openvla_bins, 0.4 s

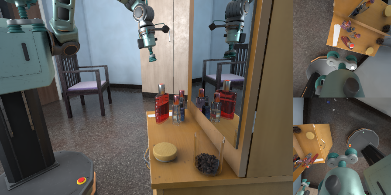R -268 -149 371, 7 94 33, -98 14 -17, 40. L 26 -154 692, 20 97 16, 7 15 -99, 40. Camera 913, -5 -95 -29

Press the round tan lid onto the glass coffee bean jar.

128 128 128 128 128 128 255 133 172 78 107 82 102 255
